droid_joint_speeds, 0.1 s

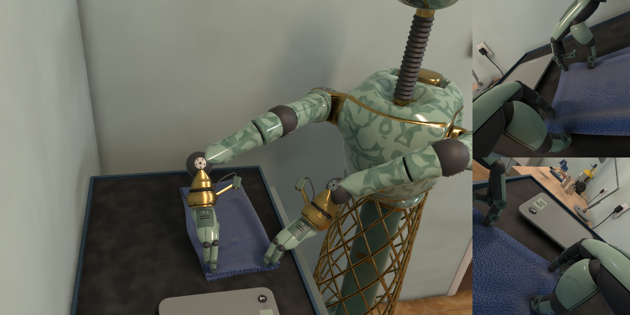R joints 104 -2 -43 45 87 -65 -81, 550 -186 17, -3 11 -99, 79 61 5, 26, tips 12 13 104, 12 66 105, 5 37 62. L joints 114 -3 51 87 59 37 -62, 468 -88 14, 8 -32 -94, -99 9 -11, 18, tips 14 -19 104, 12 -62 105, 5 -36 62. Torso joints 720. Camera 1099 211 708, -71 -46 -54, -57 82 5

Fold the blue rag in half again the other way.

[-0.02, 0.01, 0.00, -0.04, -0.01, 0.00, 0.03, 0.75, 0.000, 0.000, 0.000, 0.008, -0.014, 0.008, 0.000, 0.000, 0.000, 0.01, 0.02, 0.00, 0.01, 0.02, -0.01, -0.02, 0.83, 0.000, -0.011, -0.010, 0.000, 0.000, 0.000, 0.000, 0.000, 0.000, 0.000]
